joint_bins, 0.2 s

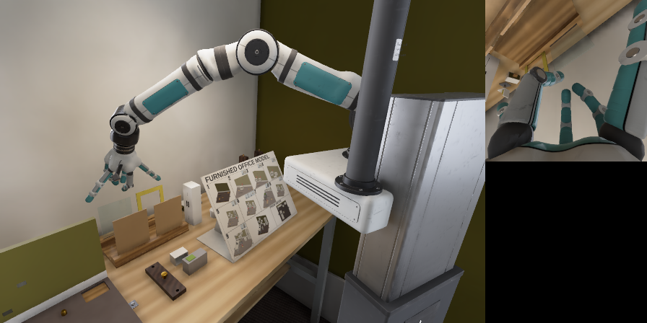R joints -60 58 63 -22 41 52, 493 642 1029, 37 16 -91, 84 35 41, 22, tips 0 -19 147, 113 -37 129, 11 15 146, -11 15 146, -113 -36 129. Torso joints 816. Base. Camera -374 603 1387, 85 -41 -33, -42 -91 2

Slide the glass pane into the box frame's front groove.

128 125 133 127 126 129 36 128 128 128 128 128 128 128 128 128 128 128 128 128 128 128 128 135 151 128
